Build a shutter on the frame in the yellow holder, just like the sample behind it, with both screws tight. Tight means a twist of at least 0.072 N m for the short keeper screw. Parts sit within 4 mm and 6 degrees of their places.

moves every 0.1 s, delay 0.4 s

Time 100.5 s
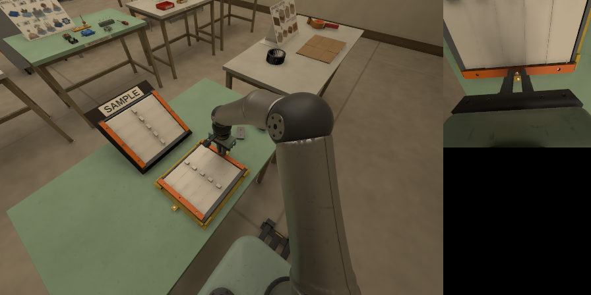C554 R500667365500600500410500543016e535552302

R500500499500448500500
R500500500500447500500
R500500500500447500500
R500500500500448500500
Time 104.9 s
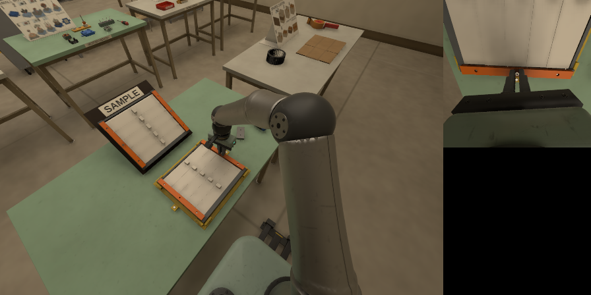C554 R500667364500600499426500567008e531552301

R501500500500553499500
R501500500500553499500
R500500500500553499500
R500500500500553499500
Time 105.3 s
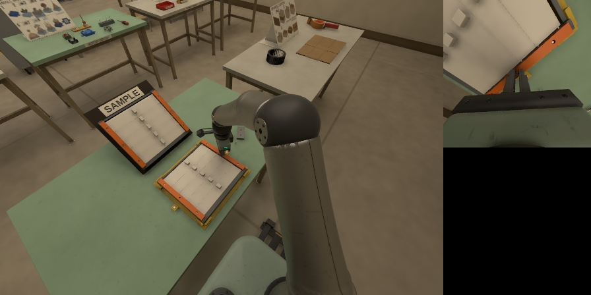C554 R500667364500600499498501600008e524551299

R500500500500549499500
R500500500501529500500
R500500500501509500500
hold
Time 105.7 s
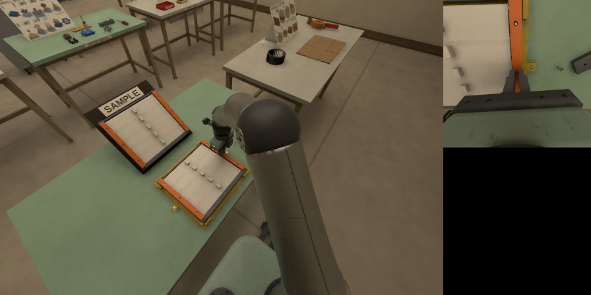C554 R500667365500600499572501569008e516552296

hold
R500500500500500500514
R500500500500500500508
hold
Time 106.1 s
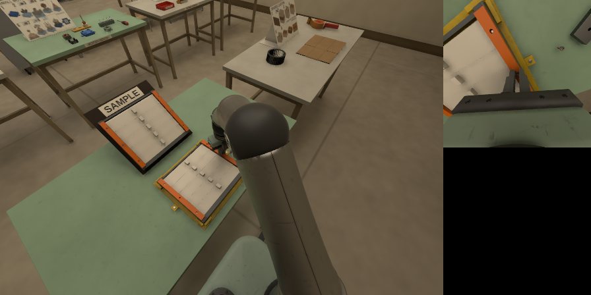C554 R500667365500600500588500547008e513552295

hold
R500500500500487500500
R500500500500466500500
R500500500500452500500
